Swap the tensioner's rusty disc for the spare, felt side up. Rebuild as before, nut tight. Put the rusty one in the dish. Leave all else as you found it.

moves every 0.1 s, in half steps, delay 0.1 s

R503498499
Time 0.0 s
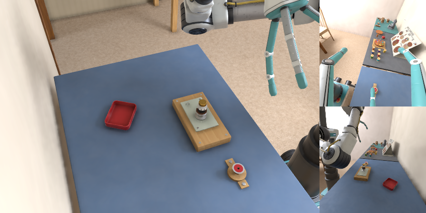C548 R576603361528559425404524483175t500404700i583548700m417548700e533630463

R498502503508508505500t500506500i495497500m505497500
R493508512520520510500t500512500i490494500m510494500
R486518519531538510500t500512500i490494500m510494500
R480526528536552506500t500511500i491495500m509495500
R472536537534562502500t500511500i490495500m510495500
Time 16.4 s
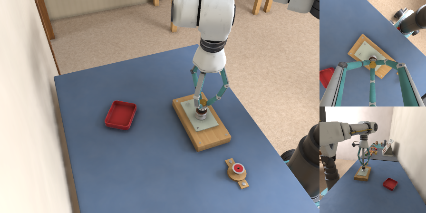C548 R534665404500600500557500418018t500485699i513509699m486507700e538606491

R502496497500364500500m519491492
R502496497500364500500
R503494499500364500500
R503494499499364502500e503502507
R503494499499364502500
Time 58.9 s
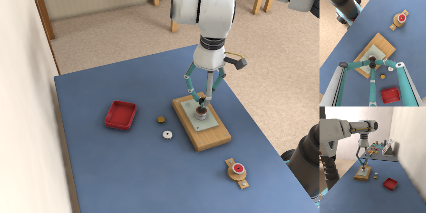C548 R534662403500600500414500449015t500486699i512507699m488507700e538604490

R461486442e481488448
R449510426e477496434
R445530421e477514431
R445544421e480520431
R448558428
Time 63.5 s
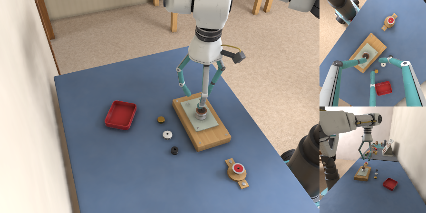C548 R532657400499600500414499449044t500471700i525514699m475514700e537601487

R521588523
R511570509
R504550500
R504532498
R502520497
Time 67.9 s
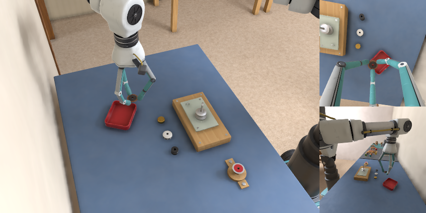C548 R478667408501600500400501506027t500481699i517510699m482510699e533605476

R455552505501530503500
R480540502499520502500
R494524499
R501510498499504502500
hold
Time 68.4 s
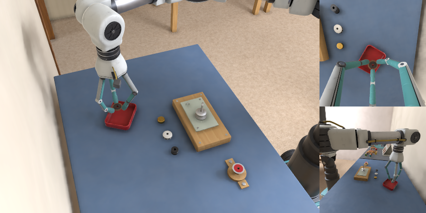C548 R470676409501600500402501522027t500481699i517510699m482510699e532608473

hold
R503498499
hold
R503500499
R503510499
R503522499
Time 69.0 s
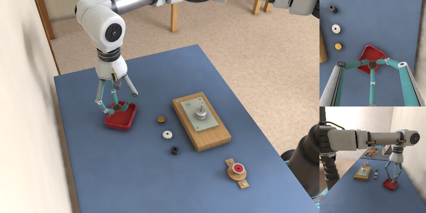C548 R470677409500600500403500523027t500481699i517510699m482510699e533609473

R502534501
R503534499
R503528499
R504520498
R503512499
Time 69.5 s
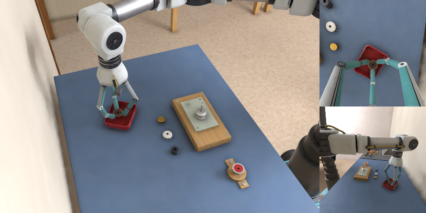C548 R470684409500600500403500523027t500481699i517510699m482510699e533612474

R503508499
R503502499
hold
hold
Rt500508498i490493497m511493496
Rt500503499i497498499m504498499
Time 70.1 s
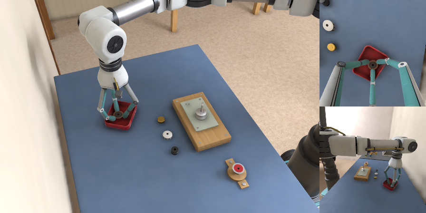C548 R470686410500600500403500523027t500481699i517510699m482510699e533613474

Rt500499500i501500500m499500500
Rt500499500i501501500m499501500
Rt500498500i501501500m498501500
Rt500498500i502501500m498501500
Rt500494500i505503500m495503500
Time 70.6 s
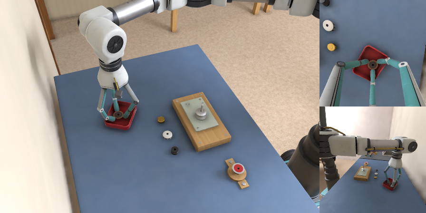C548 R470686410500600500403500523032t500478700i519512699m481511699e533613474

Rt500494500i505503500m493504500
Rt500495500i504502500m493504500
Rm496502500
R503496499m499500500
R503490499m501499500
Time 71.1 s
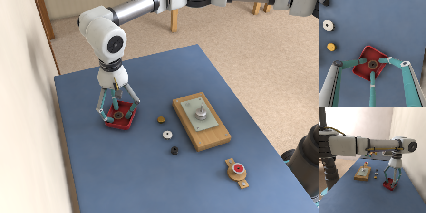C548 R470686410500600500403500523046t500471700i525514699m473515699e533613474

R503484499
R504472498
R507462497500498500500m501500500
R523456486500492500500
R546454472502484501500
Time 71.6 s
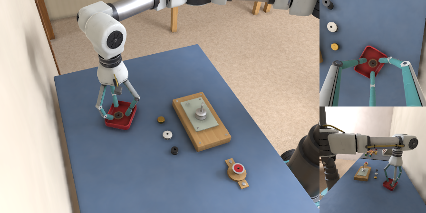C548 R470681409500600500402500522045t500471700i525514699m475515699e533611474

R575460455502476501500
R596464444500474500500
R607472437501474498500
R610476434501476498500
R612482431501476498500
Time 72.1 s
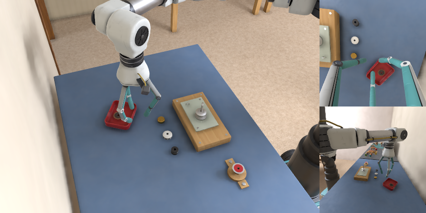C548 R487674399499600500400499505045t500471700i525514699m475515699e533608476

R613484432500474500500
R614486434498474499500e496494481
R612486433498474499500
R612490433499476497500
R612492433501474498500
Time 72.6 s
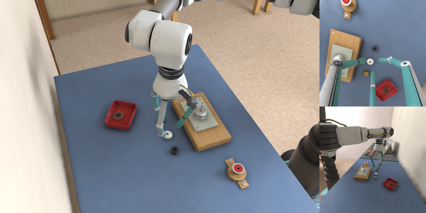C548 R511671385499600500401499486045t500471700i525514699m475515699e532606472

R612494433501474498500
R612494433500474500500
R612496433500476500500
R612500433500476500500
R612504433501476498500
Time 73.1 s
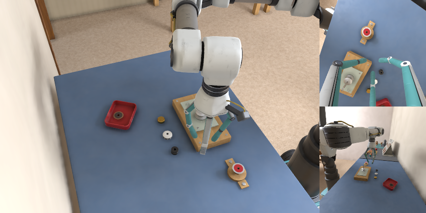C548 R535670371499600500405499468045t500471700i525514699m475515699e530606460

R610510434499474497500
R593518445498474499500
R570522459498476499500
R540522478500484500500
R518516490
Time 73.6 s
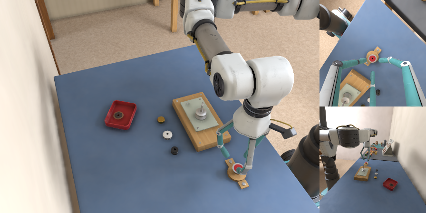C548 R555674358500600500413500450045t500471700i525514699m475515699e531608443

R507510497
R503506499
hold
hold
hold
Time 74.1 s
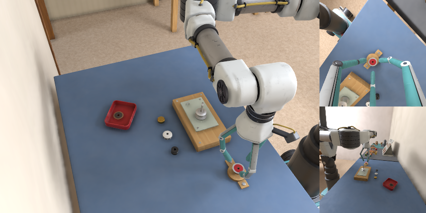C548 R556676358500600500414500449045t500471700i525514699m475515699e531609443

R504512498
R504526498
R503530499
R501524498
R501516498
R503510499
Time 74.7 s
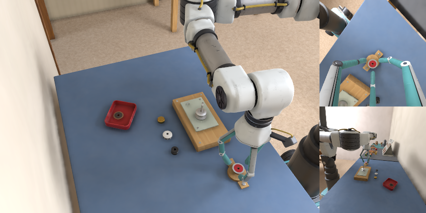C548 R556680358500600500414500449045t500471700i525514699m475515699e531612443

hold
R503500499
hold
hold
Rt500505500i496497500m504497500
hold
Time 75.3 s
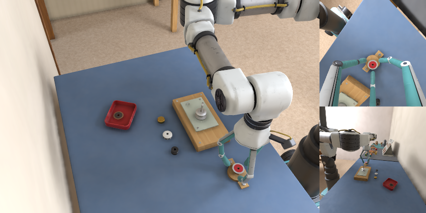C548 R556682358500600500414500449045t500471700i525514699m475515699e531612443

Rt500505500m504498500
Rt500505500i496498500m504498500
Rt500505500i496498500m504498500
Rt500505500i496498500m504498500
Rt500501500i499500500m501500500
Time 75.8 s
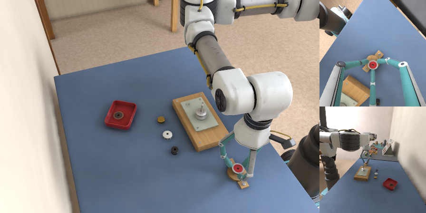C548 R556682358500600500414500449030t500480700i519511700m481511700e531612443

Rt500504498i494497498m506497498
Rt500508497i489493496m511493496
Rt500511496i486491495m514491495
hold
hold
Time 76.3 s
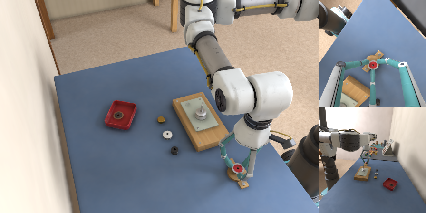C548 R556682358500600500414500449027t500481699i518510699m482511699e531612443

R501492498
R502484501
R496460510
R491440525
R478424550
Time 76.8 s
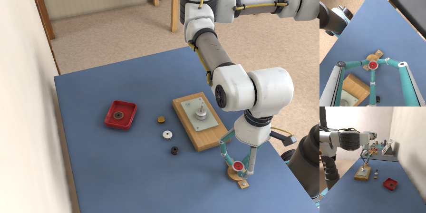C548 R556678359500600500414500449027t500481698i518510699m482511699e531611443

R466424573
R456432593
R453442602
R450454610e515480620
R449464612e521488624
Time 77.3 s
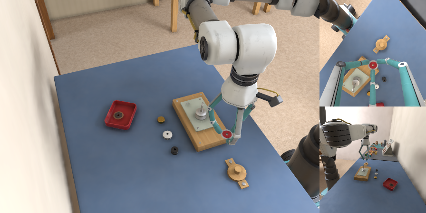C548 R546663379500600499414499449027t500481698i518510699m482511699e531603466

R448474614e528494621
R450484610e533504617
R459500592e532506596
R469514568t500509498i486492495m514493495
R483518539
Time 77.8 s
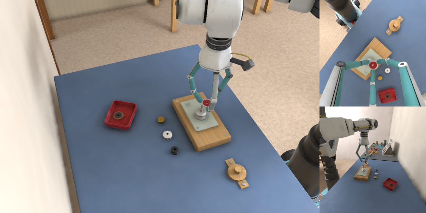C548 R536660400500600499414500449027t500481699i518510699m482511699e536603486

R493516515
hold
R502506497
hold
hold
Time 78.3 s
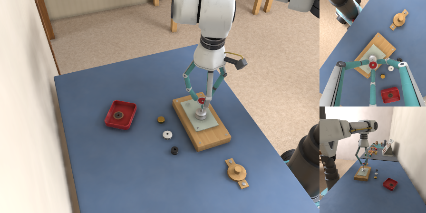C548 R534663403500600500414500449027t500481699i518510699m483511699e538605491

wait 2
R506498499
R504500500
R504502500
R503506499
R503508499
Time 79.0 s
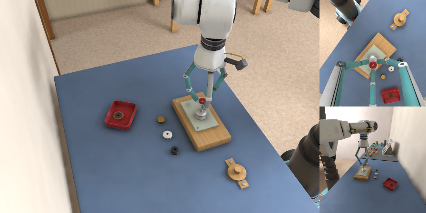C548 R535664404500600500414500449027t500481699i518510699m483511699e538605491

R503510499
R503510499
R503512499
R504512498
R504512498
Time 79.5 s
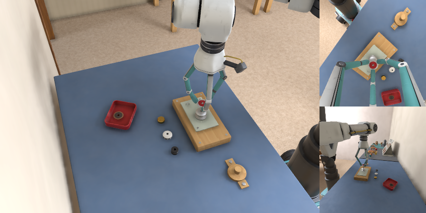C548 R535666404500600500414500449027t500481699i518510699m483511699e538606491

R502512497m513492495
R501512498
R501512498
R503512499
R503512499
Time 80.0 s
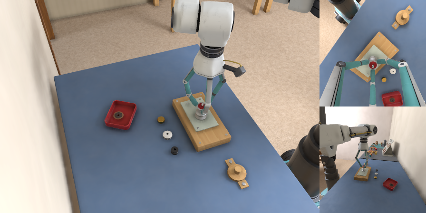C548 R535669404500600500414500449027t500481699i518510699m483510699e538608491

R503510499
R503510499
R504512498
R504512498
R501512498
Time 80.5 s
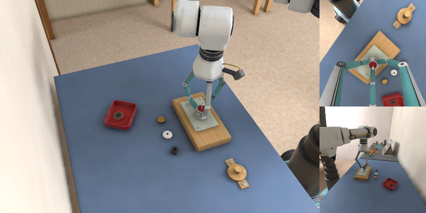C548 R535672404500600500414500449027t500481699i518510699m483510699e539609491

hold
hold
R503500499
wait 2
Rt500505499i493496498m506496498
Rt500499500i500500501m501500500
Ri501500500m499500500
Rt500498500i501501500m499501500
hold
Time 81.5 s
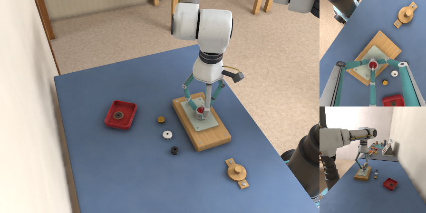C548 R535674404500600500414500449030t500479699i519511700m481511699e539610492

hold
R504494498
R504490498
R502480497
R501472498
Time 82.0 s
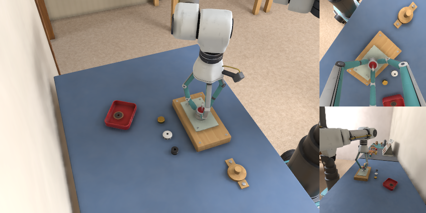C548 R535674404500600500414500449032t500478699i519511699m481512699e539610492

R499458497
R499442494t500499500
R493426484i501500500
R481414469t500499500
R467422451t500499500m499500501
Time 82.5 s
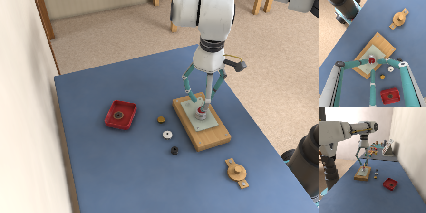C548 R534663402500600500414500449032t500478699i520511699m481512699e538606490

R452440433
R444472420e477480424
R440502415e479490421
R442532419
R448556428
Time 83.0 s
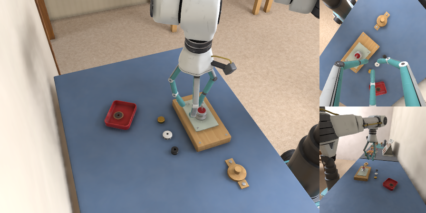C548 R522655387500600501414501449034t500477699i520511699m480512700e533600475

R459578441
R466590456
R480590468
R490580482
R496558491
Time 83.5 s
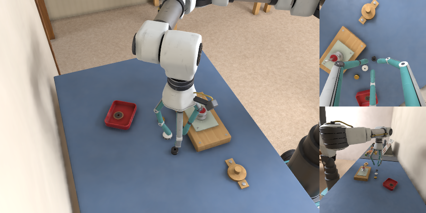C548 R514672377500600501414501449034t500477699i520511699m480512700e531607463

R499536497
R501518498
R503508499
hold
R503500499
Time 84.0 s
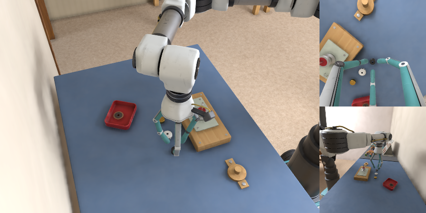C548 R514679376500600500414500449034t500477699i520511699m480512700e531611463

hold
hold
R503514499
R503530499
R503536499
R503528499
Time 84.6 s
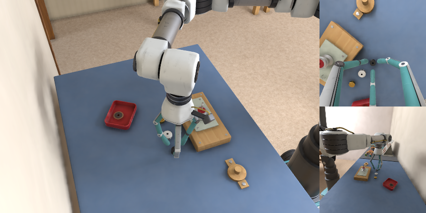C548 R514683376500600500414500449034t500477699i520511699m480512700e531612463

R503518499
R503512499
hold
hold
R503498499500498500500
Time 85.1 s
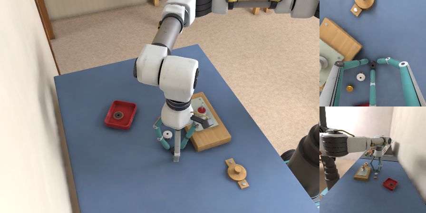C548 R514686376500600500414500449034t500477699i520511699m480512700e531615463

hold
hold
Rt500502500i498499500m503498500
Rt500504500i496498500m505497500
Rt500504500
Rt500504500i496498500m505497500
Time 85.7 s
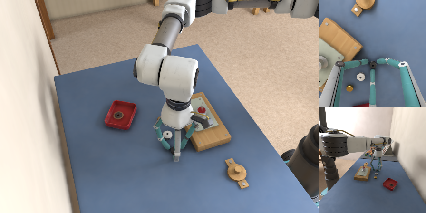C548 R514686376500600500414500448027t500480699i517510699m483510700e531615463

Rt500504500i496498500m505497500
Rt500504500i496498500m505497500
Rt500504500i496498500m505497500
Rt500499500i499500500m502499499
Rt500504499i494496498m507496497
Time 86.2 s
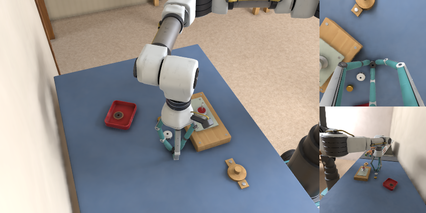C548 R514686376500600500414500448018t500484700i514508700m488507700e531615463

Rt500508497i489493495m512494495
Rt500512496i486492494m514492494
hold
Rt500510497
hold
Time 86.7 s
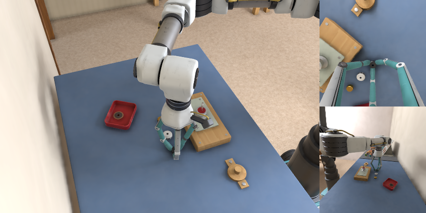C548 R514686376500600500414500448015t500485699i513507699m489506699e531615463

hold
R502492497
R503482499
R504462500
R509442508
R519422519
R529414532
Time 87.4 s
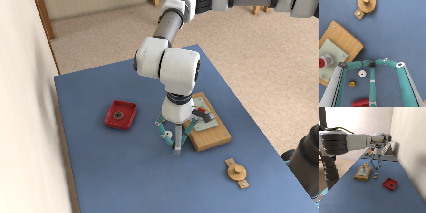C548 R514680377500600500414500448015t500485699i513507699m489506699e531612464

R539414548
R547422557
R553434566
R559444572
R563456577
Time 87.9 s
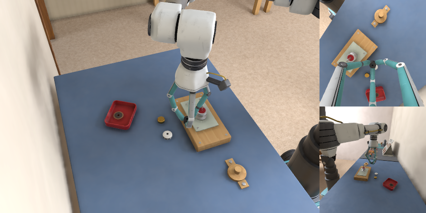C548 R523663388499600500414499448015t500485699i513507699m489506699e533605474

R563468577
R554490564
R539506548
R524516526
R511516509
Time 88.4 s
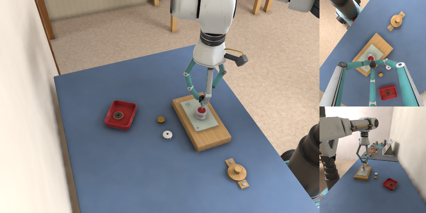C548 R534660403499600500414499448015t500485699i513507699m489506699e538604489

R504510500
R504506498
Re503496507
hold
R501498498
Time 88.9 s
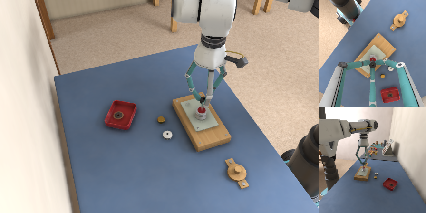C548 R535662404500600500414500448015t500485699i513507699m489506699e538604491

hold
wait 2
R501498498
R500500500
R500504500
R503508499
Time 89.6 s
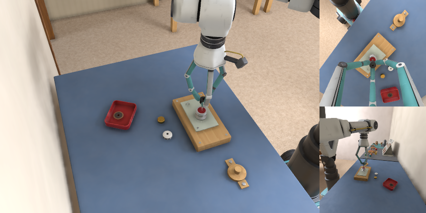C548 R534662404500600500414500448015t500485699i513507699m489506699e538604491

R503510499
R503510499
R503512499
R503512499
R501512498
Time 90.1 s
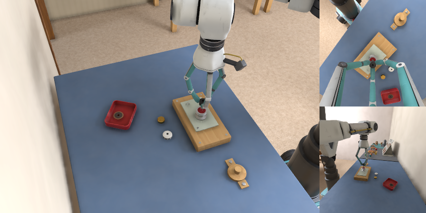C548 R534665404500600500414500448015t500485699i513507699m489506699e538605491

R501512498
R501512498
R504512498
R504512498
R504512498
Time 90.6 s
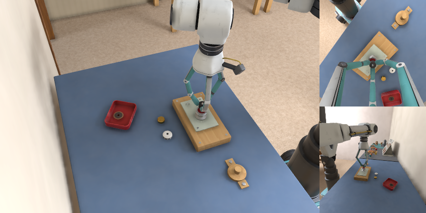C548 R534668404500600500414500448015t500485699i513507699m489506699e538607491

R501512498
R501512498
R503512499
R503508499
R503504499
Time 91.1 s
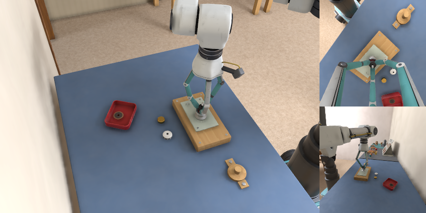C548 R534671404500600500414500448015t500485699i513507699m489506699e539609491

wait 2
Rt500505499i493496498m507496498
Rt500501500i500500501m500500501
Rt500499500i501500500m499501500
Rt500498500i501501500m498501500
Ri502501499
Rt500497500i502502500m497501500
Rt500492500i509505500m489506500
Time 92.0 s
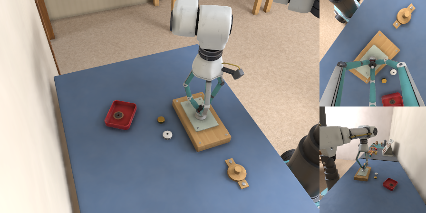C548 R534672404500600500414500448020t500483699i515508699m487507699e539609491

Rt500490500m486508500
Rt500493500m490506500
Rt500498500m498502500
R503494499
R503490499
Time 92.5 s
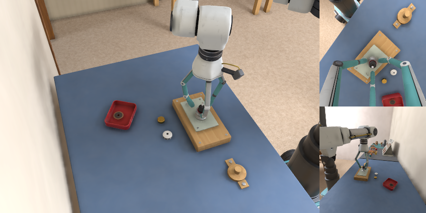C548 R534672404500600500414500448042t500473699i523513699m475514699e539609492

R501482498
R502472497
R500458496
R496442495
R481432488
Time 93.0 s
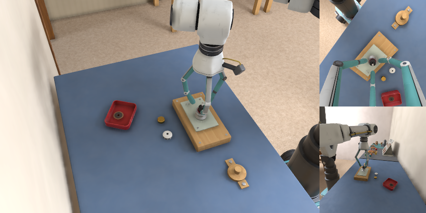C548 R534667404500600500414500448041t500473699i523513699m476514699e538607491

R458430476
R436448463
R420478455
R416514453e484500454
R420544457
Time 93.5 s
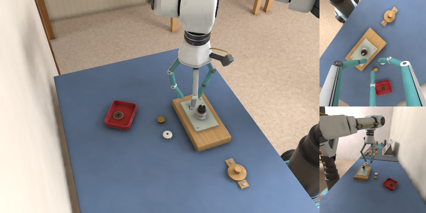C548 R522656397500600500414500448041t500473699i523513699m476514699e536602484

R433568463
R449584473
R465586481
R481578488
R493558493
